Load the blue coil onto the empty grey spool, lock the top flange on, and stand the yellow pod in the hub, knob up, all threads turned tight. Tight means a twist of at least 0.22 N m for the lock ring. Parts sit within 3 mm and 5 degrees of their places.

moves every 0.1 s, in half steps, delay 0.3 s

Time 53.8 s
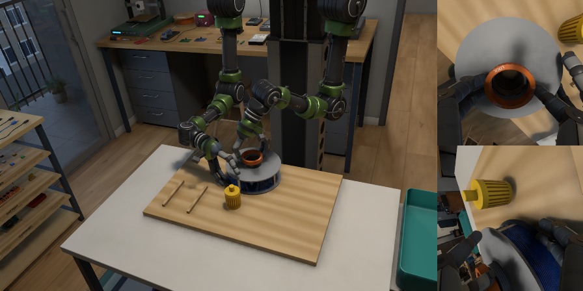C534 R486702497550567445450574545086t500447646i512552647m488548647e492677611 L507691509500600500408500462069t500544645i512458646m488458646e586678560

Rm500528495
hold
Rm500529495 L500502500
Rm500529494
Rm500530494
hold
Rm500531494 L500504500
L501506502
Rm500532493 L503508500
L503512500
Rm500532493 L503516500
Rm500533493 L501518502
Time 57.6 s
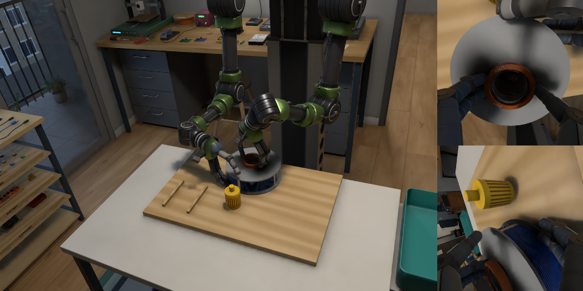C534 R487702497550567445450574545087t500447646i512552647m488551646e492677611 L508694509500600500427500569072t500546645i512457646m488457647e578676551

L498502501498364501500t500501500m500498500
L498502501498370501500t500495500i500505500m500504500
R500518503 L497500500498408501500t500494500i500505500m500505500
L498500501498458501500t500494500i500505500
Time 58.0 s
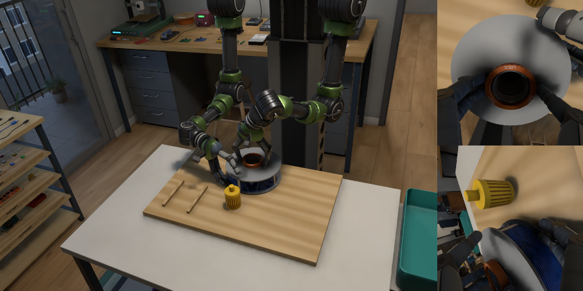C534 R487702497550567445450574545088t500447646i512552647m488551646e492677611 L508695509501600500401501512077t500549645i512454647m488454647e585677558

L500502500498526501500t500499500i500501500m500501500
L501502502500582500500t500495500i500504500m500504500
L501502502500618500500t500491500i500507500m500507500
L498502501500634500500t500489499i500508499m500508499
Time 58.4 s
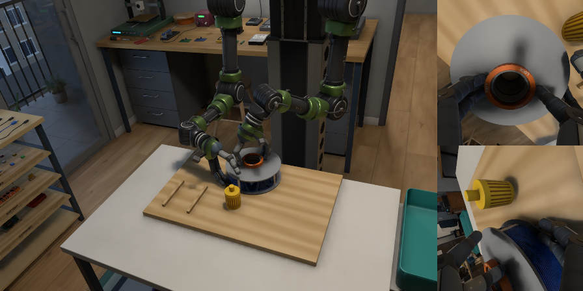C534 R487702497550567445450574545088t500447646i512552647m488551646e492677611 L508694509500600500407500464071t500545645i512457647m488457647e587678560

Rm500536490 L498502501501638502500m500506499
L498500501501630502500t500491500i500506500
L500500503501594502500t500497500i500502500m500502500
L501502502501542502500t500502500i500499500m500499500
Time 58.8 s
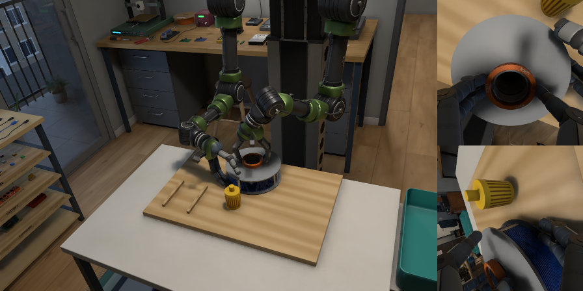C534 R487702497550567445450574545088t500447646i512552647m488551646e492677611 L508695509501600499404501527069t500544645i512458647m488459647e582677555

L501502502500474500500t500503500i500498500m500498500
L500502500502418499500t500504500i500497500m500497500
L498502501500382500500t500503500
L497502500500366500500
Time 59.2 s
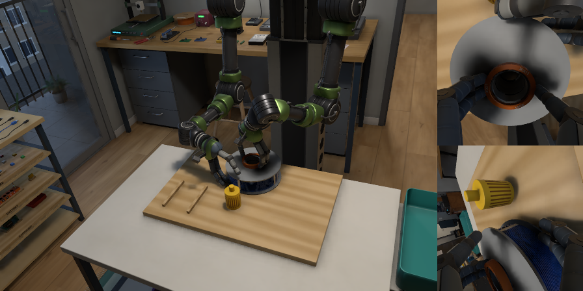C534 R487702497550567445451574545088t500447646i512552647m488551646e492677611 L508695509499600500428500569072t500546645i512457647m488457646e579676551

L499502498498362501500t500501500i500498500m500498500
L499502498498370501500t500495500i500504500m500504500
L497500500497408503500t500494500i500505500m500505500
L498500501498458501500m500505500
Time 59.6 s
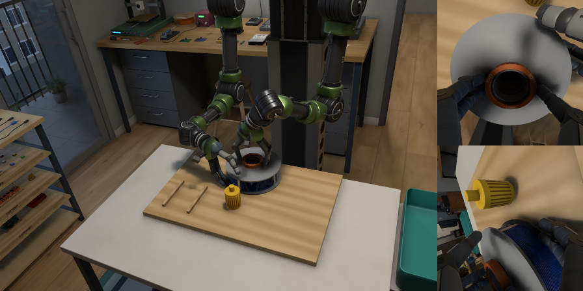C534 R487702497550567445450574545088t500447646i512552647m488551646e492677611 L508695510501600501401501511077t500549645i512454647m488455647e585677558

L498502501500526500500t500499500i500501500m500501500
Rm500535491 L500502503500582500500t500496500i500503500m500504500
L500502503500620500500t500491500i500506500m500507500
L498502501500634500500t500489499i500507499m500509499
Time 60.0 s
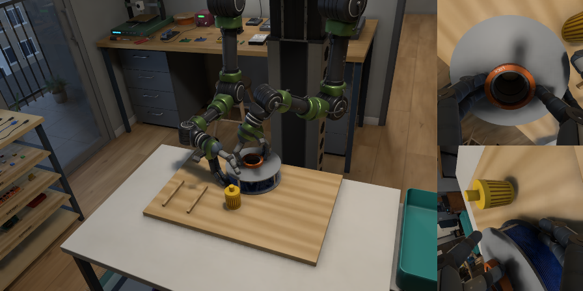C534 R487702497550567445450574545088t500447646i512552647m488551646e492677611 L508695509500600500407500464071t500545645i512457647m488457647e587678561

L498502501501638502500
L500502500501630502500t500488499i500508499m500509499
L501500502501594502500
hold
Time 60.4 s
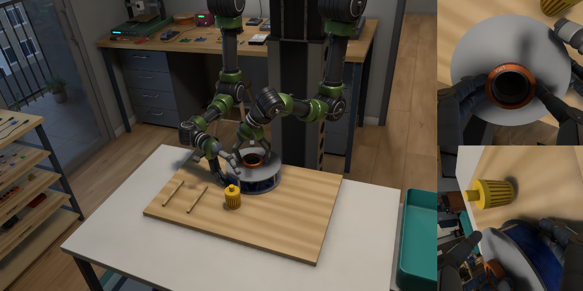C534 R487702497550567445450574545088t500447646i512552647m488551646e492677611 L508695509501600500402501518069t500545645i512458647m488458647e584677557

hold
hold
L500500500500500500500
hold
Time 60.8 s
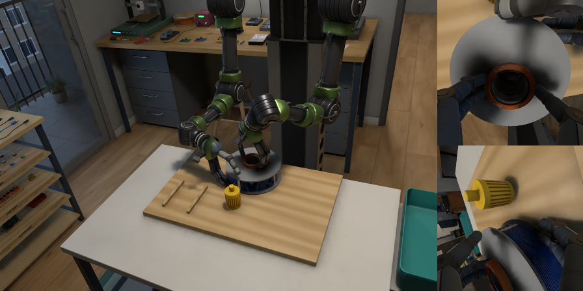C534 R487702497550567445451574545087t500447646i512552647m488551646e492677611 L508695509500600500429500570069t500544645i512458646m488458646e578676551

hold
L500500503t500495500i500504500m500505500
L500500503500490500500t500501500i500500501m500501500
L500500503500454500500t500501500i500498500m500498500
L500500503500410500500t500503500i500497500m500497500
L498500501500378500500t500503500i500496500m500496500
